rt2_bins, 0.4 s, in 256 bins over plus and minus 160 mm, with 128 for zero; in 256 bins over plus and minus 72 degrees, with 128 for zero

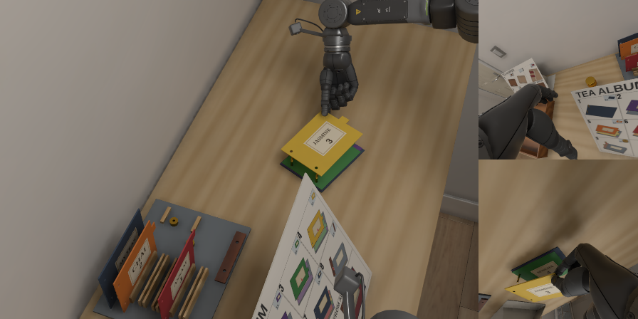R 353 -550 70, 37 88 -30, -38 -14 -91, 0, tips 15 42 123, 16 52 126, 7 45 63, -10 43 56, -22 42 51. L 588 171 318, 0 0 -100, -100 0 0, 96, tips 15 12 123, 21 -106 124, 4 -106 125, -13 -107 122, -28 -104 102. Base. Camera 649 405 1116, -6 -63 -78, -99 13 -2

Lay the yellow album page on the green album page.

0 127 127 112 123 129 128 255 128 128 128 128 128 128 128 128 128 128 128 128 128 128 128 128 128 128 128 128 128 0 128 128 128 128 128 128 128 128 128 128 128 128 128 128 128 128 128 128
